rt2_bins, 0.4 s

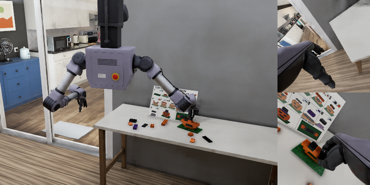R 418 -554 117, 1 2 -100, 94 -33 0, 25, tips 15 26 124, 22 66 126, 5 66 125, -12 43 56, -28 40 51. L 330 349 147, 0 0 -100, -100 0 0, 96, tips 15 12 123, 26 -105 124, 5 -106 125, -16 -106 122, -40 -102 103. Base. Camera -1572 -456 929, 94 16 -30, 18 -98 2

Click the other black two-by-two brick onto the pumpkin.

0 142 109 124 128 128 97 227 128 128 128 128 128 128 128 128 128 128 128 128 128 128 128 128 128 128 128 128 128 0 128 128 128 128 128 128 128 128 128 128 128 128 128 128 128 128 128 128
